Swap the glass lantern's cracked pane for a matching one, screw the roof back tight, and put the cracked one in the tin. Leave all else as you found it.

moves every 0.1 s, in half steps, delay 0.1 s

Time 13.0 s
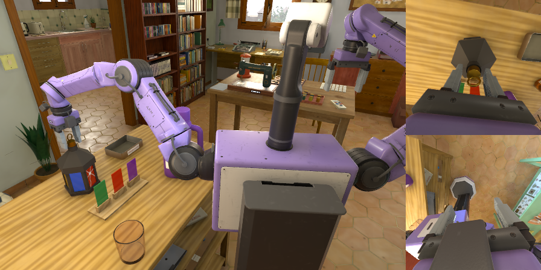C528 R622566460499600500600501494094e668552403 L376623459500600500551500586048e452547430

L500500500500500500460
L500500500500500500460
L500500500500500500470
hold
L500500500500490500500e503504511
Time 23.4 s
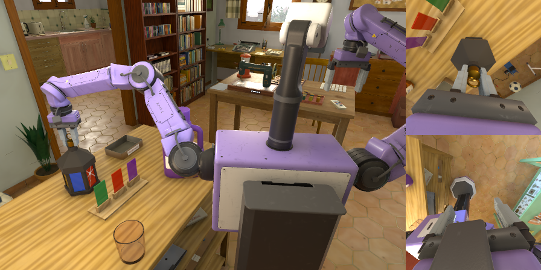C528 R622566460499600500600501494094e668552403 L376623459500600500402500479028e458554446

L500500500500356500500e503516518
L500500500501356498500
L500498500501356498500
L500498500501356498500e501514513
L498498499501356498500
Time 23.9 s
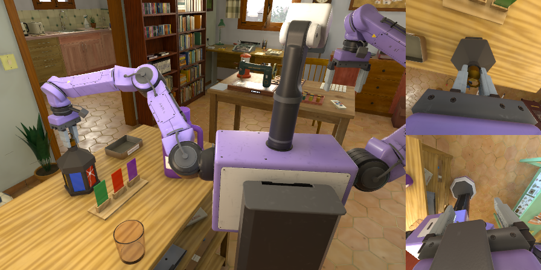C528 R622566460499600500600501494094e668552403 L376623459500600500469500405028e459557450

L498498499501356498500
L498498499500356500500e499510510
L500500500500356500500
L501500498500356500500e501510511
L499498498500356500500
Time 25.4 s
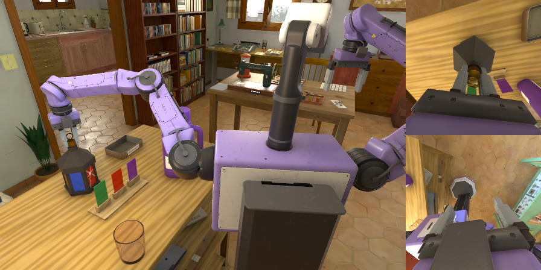C528 R622566460499600500600501494094e668552403 L376623459500600500578500563028e459561454

L501500498500500500510
hold
hold
hold
L500500500500504500500
L500500500500528500500e499502502
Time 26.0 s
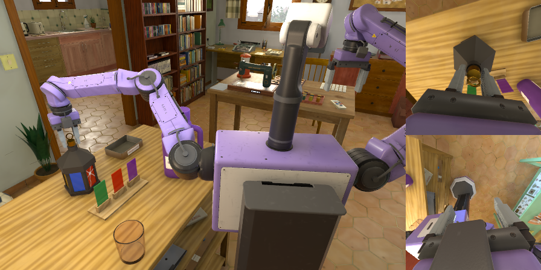C528 R622566460499600500600501494094e668552403 L376623459500600500578500563038e459561454

L500498500500560500500
L500498500500596500500e501498498
L500500500500622500500
L500500500500636500500e499496496
L500500500500642500500
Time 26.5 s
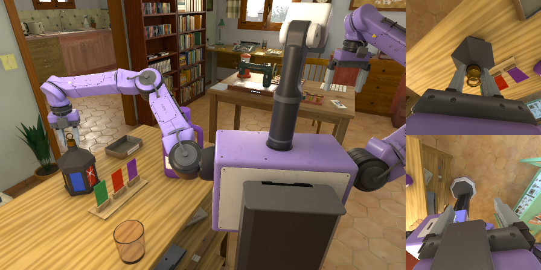C528 R622566460499600500600501494094e668552403 L376622459500600500598500522038e459561454

L502500501500644500500e499494496
L502500501500644500500
L500500500500644500500e498494493
L500498500500644500500
L500498500500644500500e496492493
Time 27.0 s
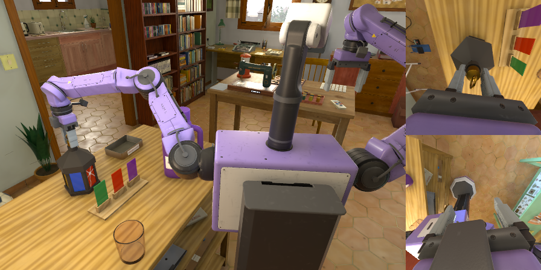C528 R622566460499600500600501494094e668552403 L376623459500600500569500427038e459559452

L500500500500644500500
L500500500500644500500e496490491
L500500500500644500500
L500500500500644500500e497490489
L500500500500644500500
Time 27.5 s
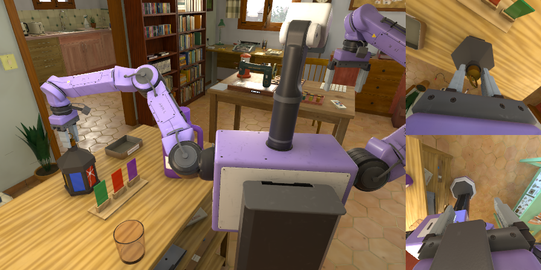C528 R622566460499600500600501494094e668552403 L376622459500600500472500404038e459557450

L500500500500644500500e497490487
L500500500500644500500
L500500500500644500500
L502500501500644500500e497486482
L500500500500644500500
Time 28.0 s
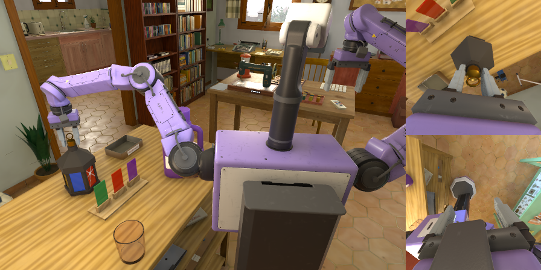C528 R622566460499600500600501494094e668552403 L376623459500600500403500476038e458555447

L500498500500644500500
L500500500500644500500e494486478
L500498500502644501500
L500500500502642501500e494486478
L500500500502642501500
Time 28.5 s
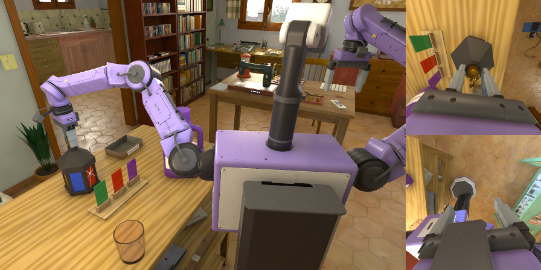C528 R622566460499600500600501494094e668552403 L376623459500600500431500572038e456552442

L500500500500644500500
L502500501500642500500e490486468
L500498500499626502500
L500500500502604501500
L500500500500566500500
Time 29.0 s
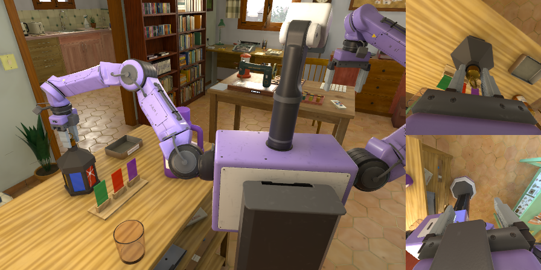C528 R622566460499600500600501494094e668552403 L376623459500600500525500597038e454548436

L500500500500534500500
hold
L502498501500502500462
hold
L502500501
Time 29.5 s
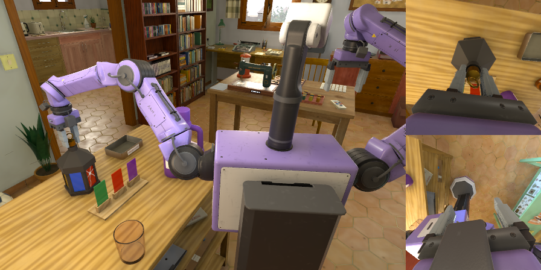C528 R622566460499600500600501494094e668552403 L376623459500600500552500585028e453548433

hold
L502500501500494500500
L502498501500470500500
L502498501500440500500e509506519
L502498501500404500500
L502498501500380500500e515514535
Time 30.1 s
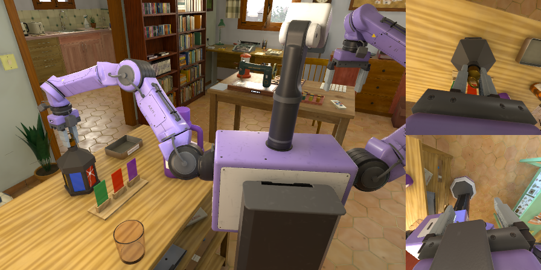C528 R622566460499600500600501494094e668552403 L376623459500600500540500592028e453548434

L502498501500364500500
L502498501500358500500
L502498501500356500500e512516532
L502498501500356500500
L502498501500356500500
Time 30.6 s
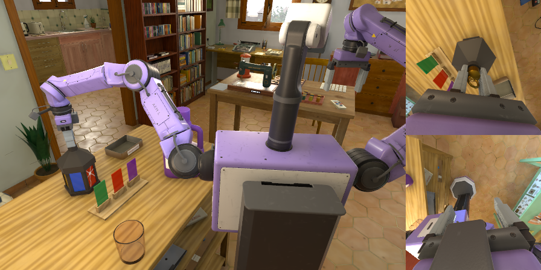C528 R622566460499600500600501494094e668552403 L376622459500600500449500586028e456551441

L501498502500356500500e507516527
L501498502500356500500
L501498502500356500500
L501498502500356500500e505516520
L499498502500356500500
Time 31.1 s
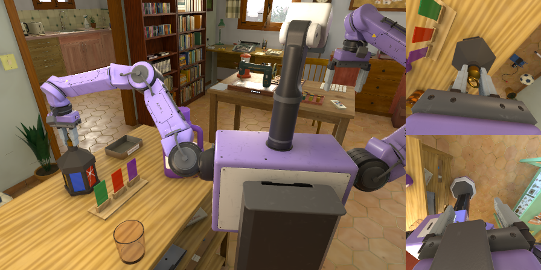C528 R622566460499600500600501494094e668552403 L376622459500600500400500499028e458554446

L499498502500356500500e503518519
L499498502500356500500
L499498502500356500500
L499498502500356500500e500514515
L498498501500356500500
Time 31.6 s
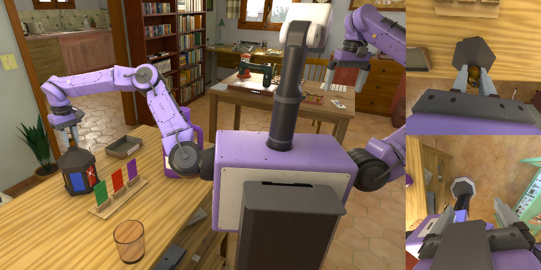C528 R622566460499600500600501494094e668552403 L376622459500600500450500413028e459557450

L498498501500358500500
L498498501500356500500e499510510
L500498500500356500500
L498498499500356500500e501512511
L498498499500356500500
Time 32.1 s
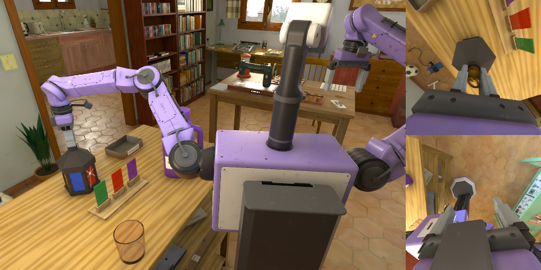C528 R622566460499600500600501494094e668552403 L376622459500600500549500413028e459559452

L498498499500356500500e498510506
L500498500500356500500
L500498500500356500500e500508506
L500498500500360500500
L501498498500374500500
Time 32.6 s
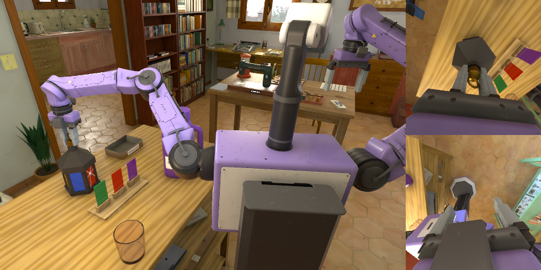C528 R622566460499600500600501494094e668552403 L376622460500600500600500499028e459561453

L501498498500396500500e499506504
L501498498500432500500
hold
hold
hold
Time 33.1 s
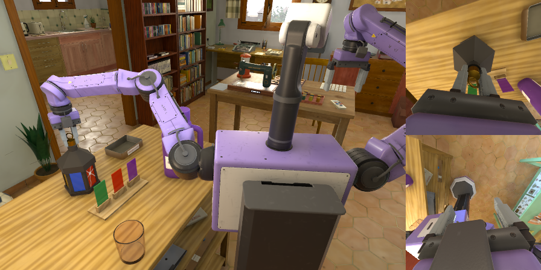C528 R622566460499600500600501494094e668552403 L376622459500600500578500562028e459562454

hold
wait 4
L503498497500500500510
hold
hold
L500498500
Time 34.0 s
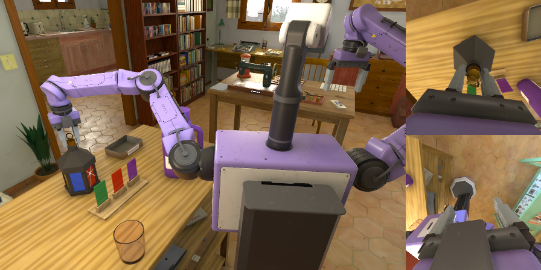C528 R622566460499600500600501494094e668552403 L376622459500600500578500563038e460562454

L499500502500516500500
L499500502500542500500
L500500500500578500500e501496498
L500498500500608500500
L501498498500630500500e499496496
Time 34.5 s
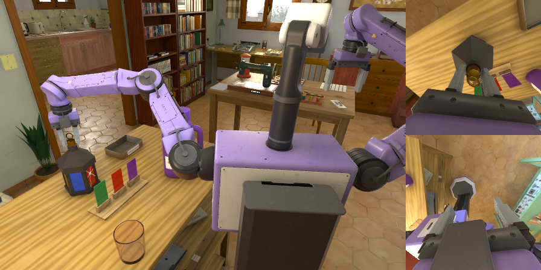C528 R622566460499600500600501494094e668552403 L376622459500600500592500539038e460561454

L500500500502640501500
L500500500500644500500e499496496
L500500500500644500500
L500500500500644500500e497494495
L500500500500644500500
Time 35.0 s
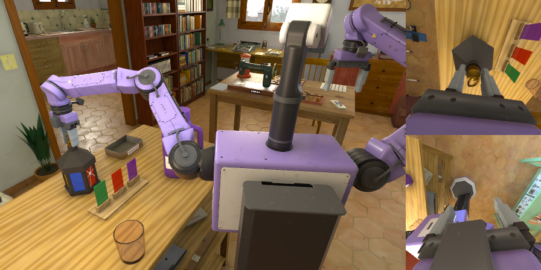C528 R622566460499600500600501494094e668552403 L376622459500600500582500443038e459560453

L500500500500644500500e498492493
L500500500500644500500
L500500500500644500500e496492491
L500500500500644500500
L500500500500644500500e498492491
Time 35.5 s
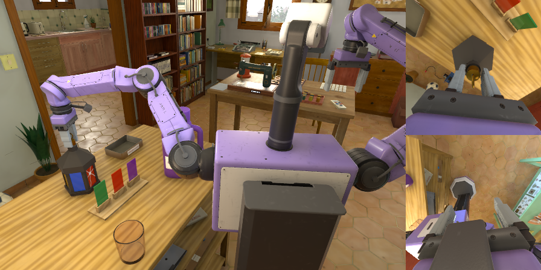C528 R622566460499600500600501494094e668552403 L376622459500600500492500400038e459558451

L500498500500644500500
L500498500500644500500
L500500500500644500500e496488484
L501500498500644500500
L501500498500644500500e497488487
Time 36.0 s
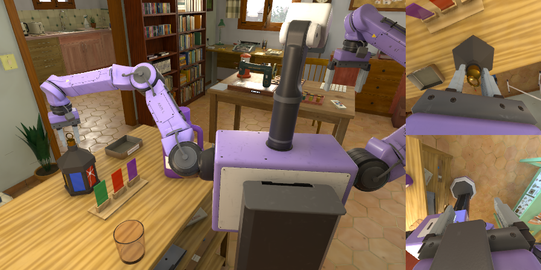C528 R622566460499600500600501494094e668552403 L376622459500600500410500457038e458555448

L500500500500644500500
L502500501500644500500
L500500500500644500500e495486480
L500498500500644500500
L500498500502644501500
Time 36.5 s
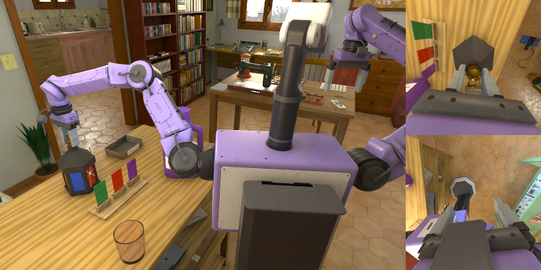C528 R622566460499600500600501494094e668552403 L376622459501600500417501556038e457552444

L500500500502644501500e493484473
L500500500502644501500
L500500500499644502500
L500500500499634502500e492488471
L502500501500616500500
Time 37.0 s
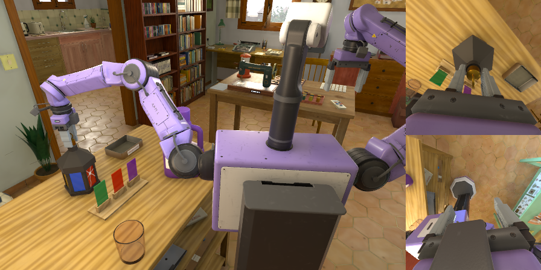C528 R622566460499600500600501494094e668552403 L376622459500600500507500600038e455549438

L500500500500584500500
L500498500500548500500
L500500500500520500500
hold
L502500501500500500462
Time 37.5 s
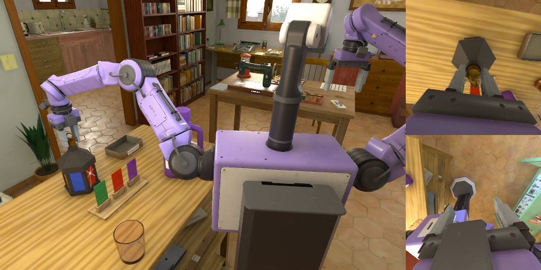C528 R622566460499600500600501494094e668552403 L376622459500600500552500585038e453548434

hold
hold
hold
L500498500500484500500
L500498500500458500500
L500498500500422500500e510508524
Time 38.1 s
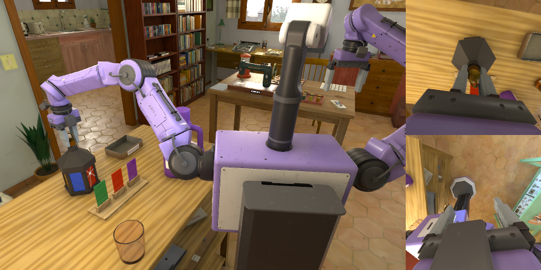C528 R622566460499600500600501494094e668552403 L376622459500600500550500586027e453548434

L500498500500390500500
L500498500500370500500
L500498500500360500500e513516535
L500498500500358500500
L500498500500356500500
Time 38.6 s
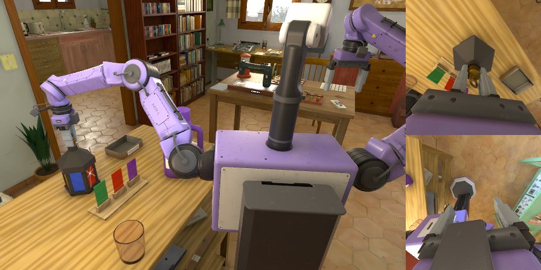C528 R622566460499600500600501494094e668552403 L376622459500600500478500598027e455550439

L500498500500356500500e509516527
L500498500500356500500
L500498500500356500500
L500498500500356500500e506516522
L500498500500356500500
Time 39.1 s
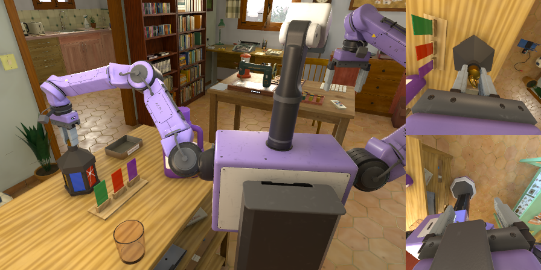C528 R622566460499600500600501494094e668552403 L376622459500600500405500530027e457553445

L500498500500356500500e506518522
L500498500500356500500
L500498500500356500500
L500498500500356500500e502514515
L500498500500356500500
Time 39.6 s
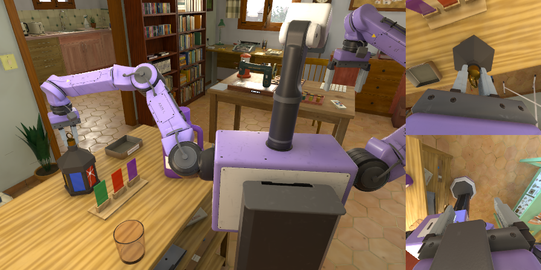C528 R622566460499600500600501494094e668552403 L376622459500600500426500433027e459556449

L500498500501356498500
L500498500501356498500e501512511
L500498500501356498500
L500498500500356500500
L500498500500356500500e502510509
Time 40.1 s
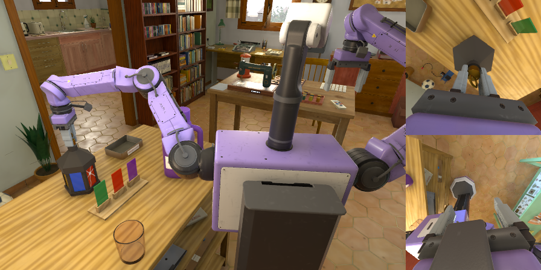C528 R622566460499600500600501494094e668552403 L376622459500600500520500402027e459559452

L501498498500356500500
L502498501500356500500e504510509
L502498501500356500500
L500498500500356500500e502508509
L500496500500356500500
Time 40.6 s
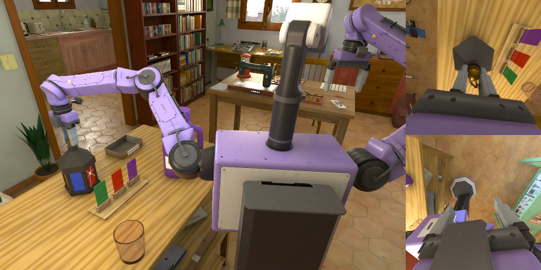C528 R622566460499600500600501494094e668552403 L376621459500600500595500468027e459560453

L500496500500366500500e500508506
L500496500500384500500
L500498500500414500500
L500498500500450500500
hold
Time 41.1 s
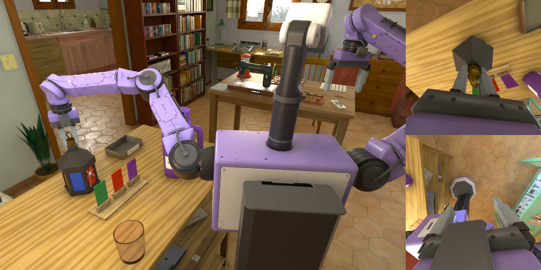C528 R622566460499600500600501494094e668552403 L376621459500600500583500555027e459561454

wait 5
L500500500
hold
hold
L500488500
L497474497
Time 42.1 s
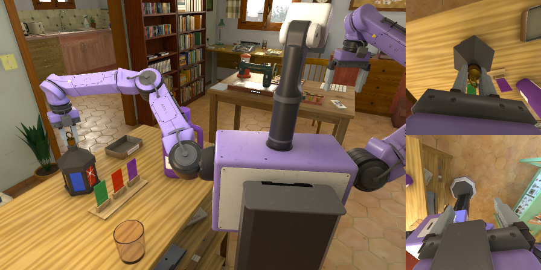C528 R622566460499600500600501494094e668552403 L376621459500600500578500563027e459561454

L483464479500504500500
L465462453500510500500e466494472
L444474424500514500500
L429486405500518500500
L421502397500520500500
